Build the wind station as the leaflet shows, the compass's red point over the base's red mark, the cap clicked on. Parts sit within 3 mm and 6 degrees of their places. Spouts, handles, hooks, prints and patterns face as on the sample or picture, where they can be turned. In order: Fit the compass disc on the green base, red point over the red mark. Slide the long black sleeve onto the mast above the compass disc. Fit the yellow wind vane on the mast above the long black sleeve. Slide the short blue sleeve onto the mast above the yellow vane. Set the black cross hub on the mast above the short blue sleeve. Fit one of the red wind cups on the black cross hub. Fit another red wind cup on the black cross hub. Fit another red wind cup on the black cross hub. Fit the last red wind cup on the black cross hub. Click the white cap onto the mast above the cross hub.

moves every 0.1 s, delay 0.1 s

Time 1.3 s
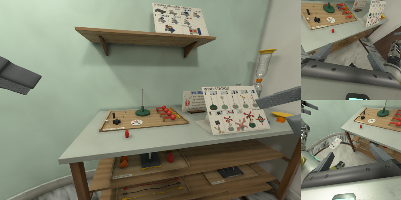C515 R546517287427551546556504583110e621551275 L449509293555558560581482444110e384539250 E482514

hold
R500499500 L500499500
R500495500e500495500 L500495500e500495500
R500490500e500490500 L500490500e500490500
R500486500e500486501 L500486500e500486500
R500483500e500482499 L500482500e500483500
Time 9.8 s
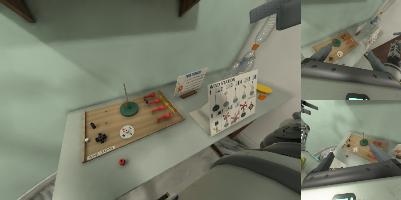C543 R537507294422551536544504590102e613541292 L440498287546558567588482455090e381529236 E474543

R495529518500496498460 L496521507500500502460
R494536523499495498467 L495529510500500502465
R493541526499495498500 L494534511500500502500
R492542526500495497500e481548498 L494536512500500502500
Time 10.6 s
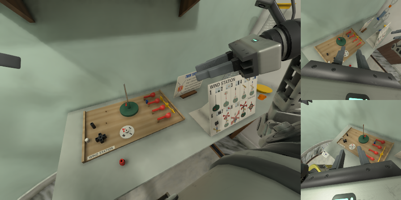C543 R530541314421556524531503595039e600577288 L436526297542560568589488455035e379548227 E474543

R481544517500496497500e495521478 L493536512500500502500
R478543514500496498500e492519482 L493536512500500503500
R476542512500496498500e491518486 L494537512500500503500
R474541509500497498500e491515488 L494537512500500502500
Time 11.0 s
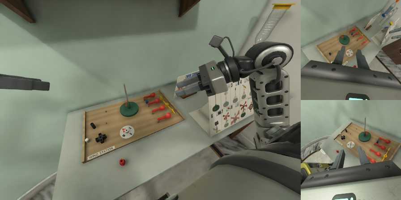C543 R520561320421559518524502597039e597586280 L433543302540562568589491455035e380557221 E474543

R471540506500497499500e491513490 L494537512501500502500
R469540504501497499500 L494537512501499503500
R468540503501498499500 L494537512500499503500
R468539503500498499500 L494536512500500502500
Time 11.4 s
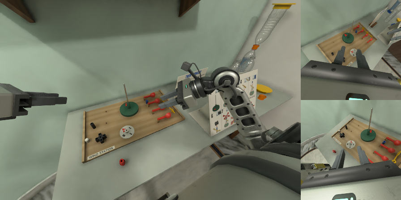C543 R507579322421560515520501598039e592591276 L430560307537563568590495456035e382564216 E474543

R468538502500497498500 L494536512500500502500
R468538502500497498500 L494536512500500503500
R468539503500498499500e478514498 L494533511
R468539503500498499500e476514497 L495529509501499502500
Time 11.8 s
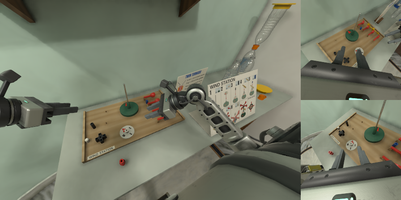C543 R492596322422562511515501599039e584597275 L427575313535564568590498456035e384570214 E474543

R467539502500498499500e476512498 L496522506
R468539502500498499500e476511499 L497514504500500501500
R469539502500497499500 L498508503
R470537503501497498500 L499505502
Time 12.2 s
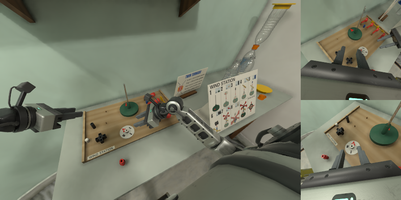C543 R478614323423563508511501599039e573602275 L426582315534564569590500456035e385573213 E474543

R475530502
R482522501500499499500
R489514501
R494507501
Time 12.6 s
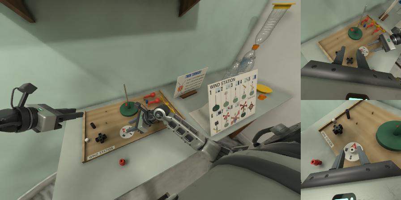C543 R469624323424564506508500600039e566604276 L426583315534564569590500456035e386573213 E474543

R498503501
hold
hold
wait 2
R497507500
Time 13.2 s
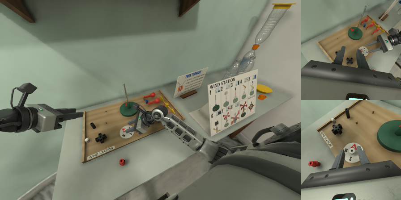C543 R468625323424564507509500600039e566604276 L426583315534564569590500456035e386573213 E474543

R494514501
R492516501
R492515501
R493512501
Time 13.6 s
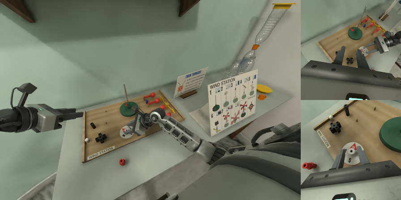C543 R465631324424564506509500600039e563605275 L426583315534564569590500456035e386573213 E474543

R495509500
hold
hold
hold
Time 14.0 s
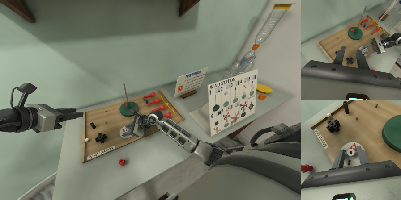C543 R464634324424564507509500600039e562605275 L426583315534564569590500456035e386573213 E474543

R500500500500499500461
hold
R500500500500500500500
hold
R500495500
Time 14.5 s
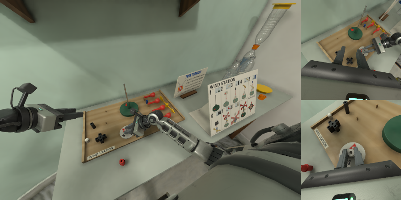C543 R464634324424564506508500600020e562605275 L426583315534564569590500456035e386573213 E474543

R500485500e498500500
R500471504500502500500
R500460509500504500500
R500455517500507500500
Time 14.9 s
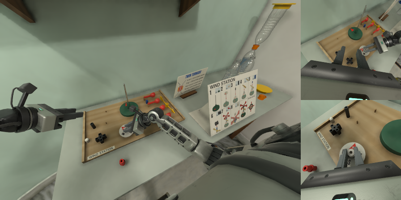C543 R464625325424564508510500599020e561604277 L426583315534564569590500456035e386573213 E474543

R500454524500511500500
R499454528500513500500e481496517
R500454530500514500500
R500455530500514500500
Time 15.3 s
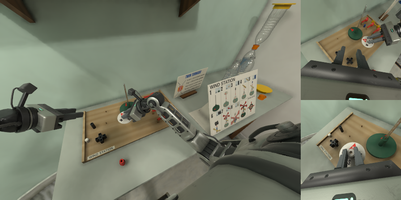C543 R464604336426564520527500596020e553602286 L426583315534564569590500456035e386573213 E474543

R500455530500514500500
R499456529500514500500
R500459527500513500500e476484523
R500468521501510500500
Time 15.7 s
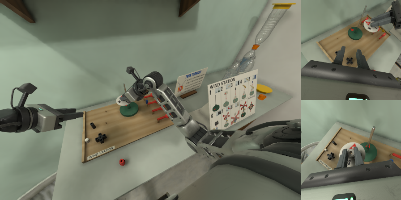C543 R464584349432565536547500588020e543595297 L426583315534564569590500456035e386573213 E474543

R500479513501506500500
R500488507500503500500
R500495504500502500500
R499498502
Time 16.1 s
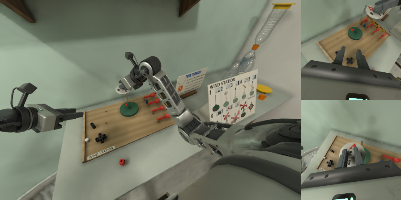C543 R464576354436564541554500584020e540592301 L426583315534564569590500456035e386573213 E474543

hold
hold
hold
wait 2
R499501507
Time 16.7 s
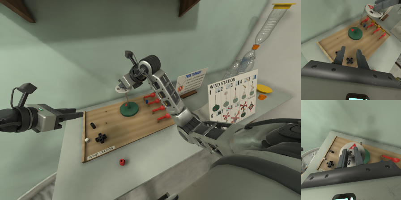C543 R464576354436564542555500584020e540592301 L426583315534564569590500456035e386573213 E474543

R497501516
R496501522
R495502524500501500500
R495502522
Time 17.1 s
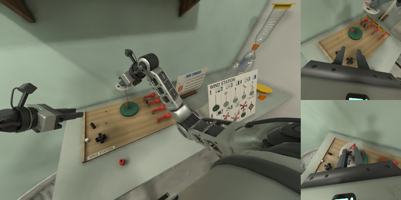C543 R462576363436565542555500584020e538588304 L426583315534564569590500456035e386573213 E474543

R496503517e494495503
R498505510
R499505503
R501506500
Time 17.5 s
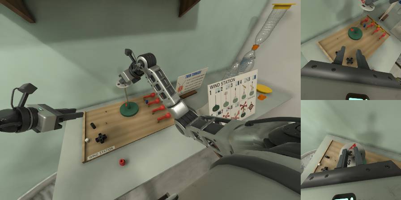C543 R461579368436564542555500583020e537587305 L426583315534564569590500456035e386573213 E474543

R501505500
R500504500
hold
hold
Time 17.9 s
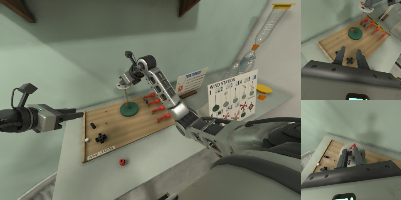C543 R461580368436564542555500583020e537588304 L426583315534564569590500456035e386573213 E474543

hold
R500509500
R500520500
R500533500
R500541500
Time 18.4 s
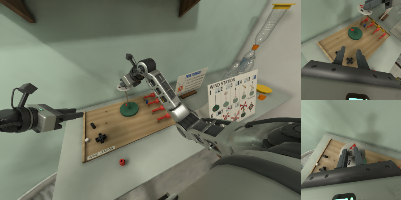C543 R461586368436564542555500583020e540591302 L426583315534564569590500456035e386573213 E474543

R500546500e506515482
R500546500e504514482
R500542499
R500537499
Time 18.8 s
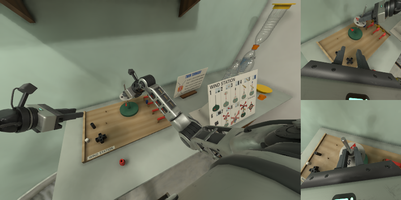C543 R461606368436564542555500583020e542597295 L426583315534564569590500456035e386573213 E474543

R501527500
R500516500
R500507500
hold
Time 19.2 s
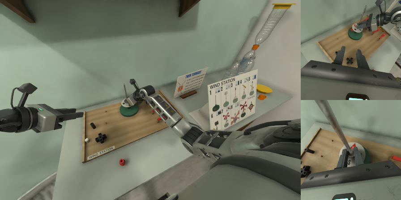C543 R461616368436564542555500583020e543598292 L426583315534564569590500456035e386573213 E474543

hold
R500501500500500500519
hold
hold
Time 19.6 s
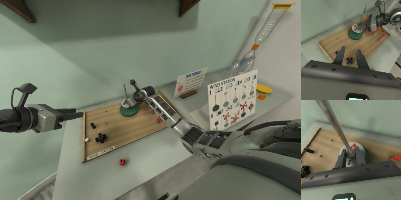C543 R461617368436564542555500583039e543598292 L426583315534564569590500456035e386573213 E474543

hold
R502497499 L499504502
R506493496 L497512504
R512489493 L493523507
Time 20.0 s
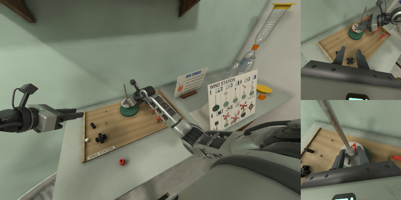C543 R462615367436564542555500583039e544598292 L425585316534564569590500456035e386574213 E474543

R517484490 L489534511500499500500
R524485490500503500500 L487541513
R531491493500506500500 L487544513
R536497498500509500500e519507485 L486544513
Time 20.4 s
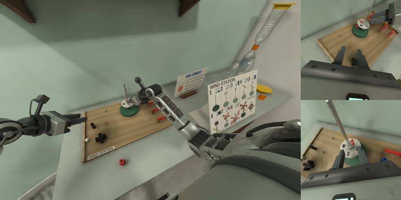C543 R473609363438564546559500581039e552600289 L420602321533564569590500457035e390579213 E474543

R538501501499510500500e518507483 L486543514500499500500
R540504502500511500500 L488538512
R540504502500512500500 L491529509
R538504502500511500500 L494519506
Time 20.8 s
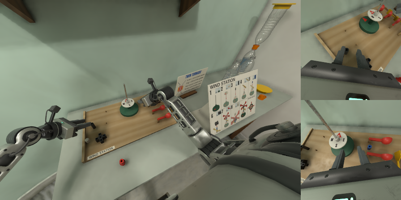C543 R490610364446564555572500570039e561603281 L415619327533564569590500457035e394583216 E474543

R534503502500510500500 L497511503
R528503502500508500500 L498505501
R520502502500506500500
R511501501
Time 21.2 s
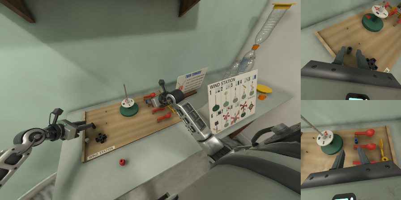C543 R503611365453564561580500560039e566604276 L414622327533564569590500457035e394584217 E474543

R504500500500501499500
R501500500 L500500500
hold
hold
L502508504
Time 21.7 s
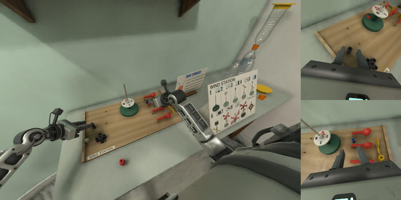C543 R504611365455564562580500559039e567604276 L414622327533564569591500457035e395584217 E474543

L503515508
L503517510
L503516509500499501500
L503513506
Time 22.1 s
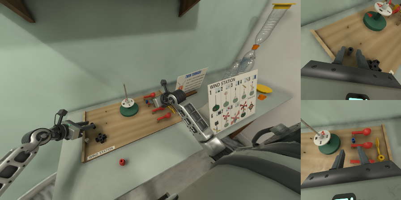C543 R504611365455564562580500559039e567604276 L415628331533564569591500458035e398586221 E474543

L502509504
L501505503
hold
hold
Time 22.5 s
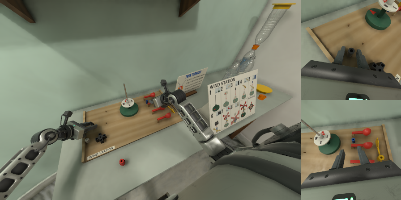C543 R504611365455564562580500560039e567604276 L416632333532564570591500458035e399587223 E474543

hold
L500500500500500500465
hold
hold
hold
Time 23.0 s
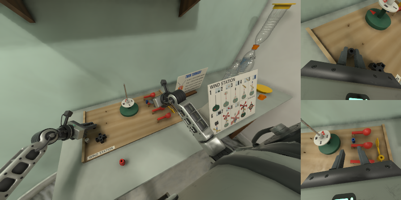C543 R504611365455564562580500560039e567604276 L416632333532564570591500458017e399587223 E474543

L500495500
L500486500
L501474502
L505465505
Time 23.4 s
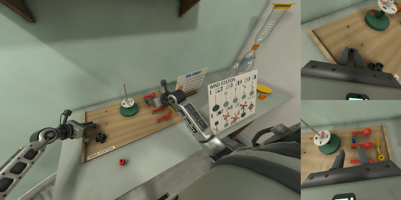C543 R504611365455564562580500560039e567604276 L416627333532564570591500458017e398585222 E474543

L511460511
L517460518
L522461522
L523462523
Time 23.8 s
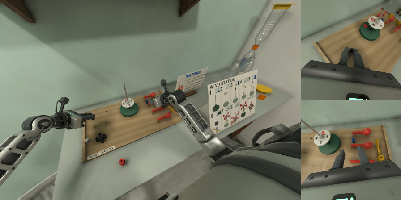C543 R504611365455564562580500559039e567604276 L422610339532565569591500458017e397581231 E474543

L523462523
L523462523
L524463524
L526465524
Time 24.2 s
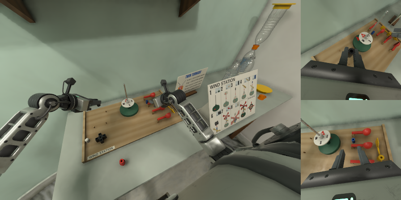C543 R504611365455564562580500559039e567604276 L432593349532565569591500458017e401575244 E474543

L529468525
L532471526
L534475526
L536480526
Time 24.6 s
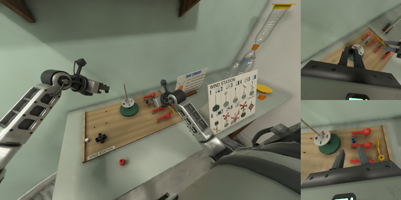C543 R504611365455564562580500559039e567604276 L445579360532565569591500458017e409568259 E474543

L536486525
L534491522
L526495517
L516498510e516497509
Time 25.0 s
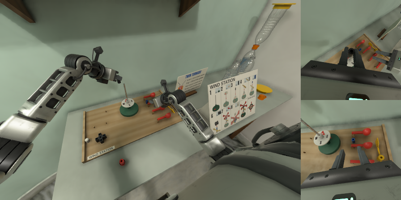C543 R504612365455564562580500559039e567604276 L460574371532565569591500458017e420561269 E474543

L508499505
L504500502
hold
L500501500
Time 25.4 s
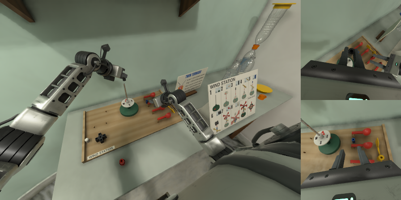C543 R504611365455564562580500559039e567604276 L464573373532564570591500458017e423561270 E474543

hold
hold
L500500500
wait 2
L499502492
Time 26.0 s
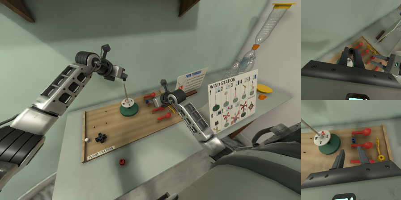C543 R504611365455564562580500560039e567604276 L464573373532565569591500458017e423561270 E474543

L498504486
L497505489
L499506496
L500507500
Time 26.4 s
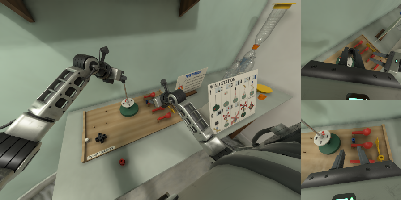C543 R504611365455564562580500560039e567603276 L463575369532564570591500458017e420564268 E474543

L500506500
L500504500
hold
hold
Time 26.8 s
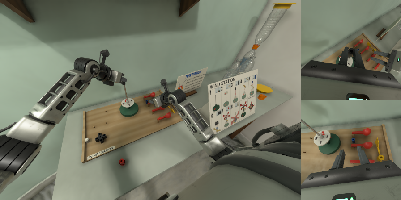C543 R504611365455564562580500560039e567604276 L463577369532564570591500458017e420565267 E474543

hold
L500508500
L500517500
L500528500
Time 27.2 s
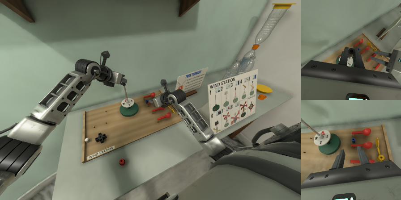C543 R504611365455564562580500560039e567604276 L463581369532565569591500458017e420567266 E474543

L500536500
L499541500
L499541500
L500537500
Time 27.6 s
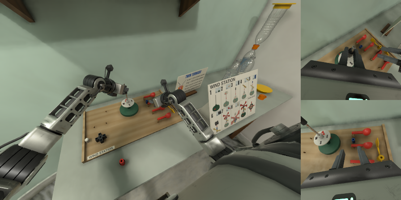C543 R504611365455564562580500560039e567604276 L463598369532564569591500458017e422573263 E474543

L500532500
L500522500
L500513500
L500506500
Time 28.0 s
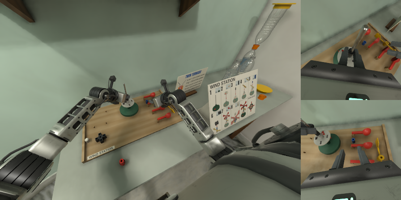C543 R504611365455564562580500560039e567604276 L463608369532564570591500458017e424577262 E474543

hold
hold
R500500500500500500489 L500500500500500500518
hold
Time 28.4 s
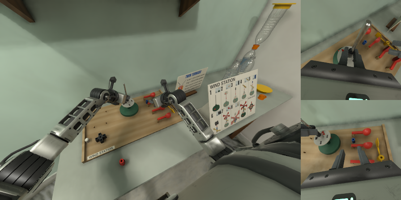C543 R504611365455564562580500560027e567604276 L463609369532564570591500458034e424577262 E474543

hold
hold
R501501501 L499499499
R508501503499500500500 L497494494
R518502506497500498500 L494489488
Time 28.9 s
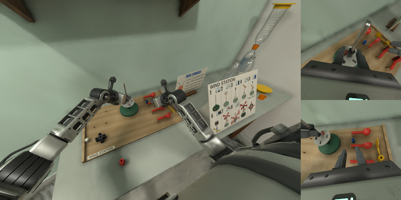C543 R505611365455565561580500559028e568603276 L463608368532564570591501458035e423577261 E474543

R529507510495500497500 L490485480500501500500
R537511513494500496500e517491507 L486485473500503500500
R540517513494500496500 L480495468500506499500e474508474
R538520512495500496500 L476506466500509499500e473509470
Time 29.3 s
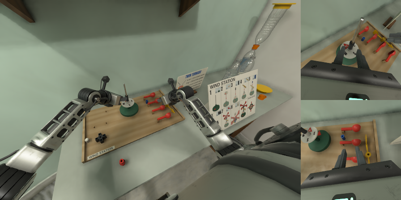C543 R520617370458572556580501560028e575600279 L456603357535564568589500454035e413580252 E474543

R530519510496500496500 L474513465500511500500e472506468
R520514508497500497500 L474513465500512500500e474503468
R512509505 L474513466500511500500
R507505502499501499500 L476512469500510500500
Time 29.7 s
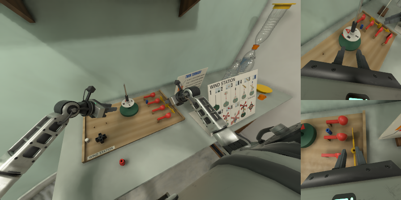C543 R530623374461576552580500560028e579598280 L445609341546564562580501440035e401582238 E474543

L482509477499508500500
R500501501500500500500 L489507485499505499500
L495504493
R500500500 L498501498500501500500
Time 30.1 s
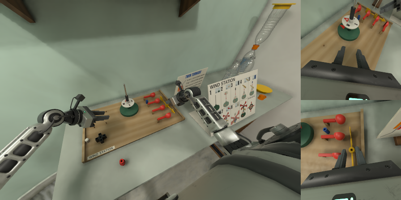C543 R531624374462576552581500559028e579597280 L439612334551564557575500434035e397582231 E474543

L500499500
hold
hold
R498507502
R496513504
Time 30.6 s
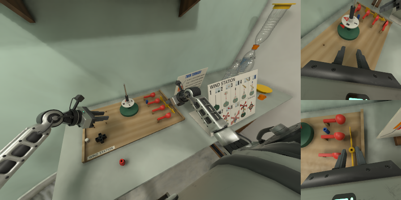C543 R531624374462576552581500559028e578598281 L439611334551564557575500433035e397581231 E474543

R496515505
R497515505
R497512504
R497508502
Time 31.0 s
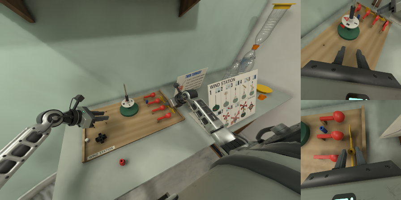C543 R529631376462576552581500559028e576598281 L439611334551564557575500433035e397581231 E474543

R499504501
hold
R500500500
hold
R500500500499500500472
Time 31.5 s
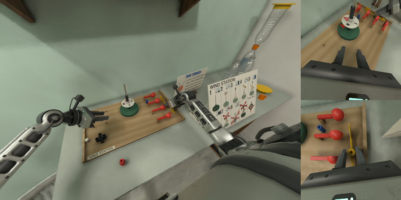C543 R529632377462576552581500559028e576598281 L439611334551564557575500433035e397581231 E474543

hold
hold
hold
R500498500
